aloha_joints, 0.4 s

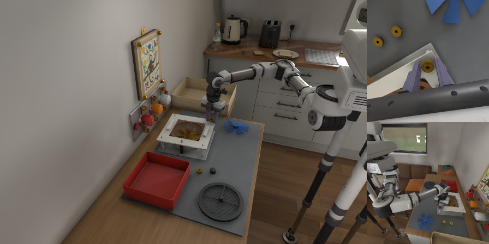R joints 67 97 -90 108 -84 88 -35, 708 -104 99, 1 -1 -100, -97 24 -1, 30. Torso joints 585. Base. Camera 487 916 798, 29 -77 -57, -94 -34 0
[1.162, 1.696, -1.564, 1.887, -1.461, 1.541, -0.605, 0.27, 0.585, 0.000, 0.000, 0.000]

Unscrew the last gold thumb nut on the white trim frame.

[1.158, 1.740, -1.598, 1.885, -1.429, 1.498, 0.329, 0.27, 0.585, 0.000, 0.000, 0.000]
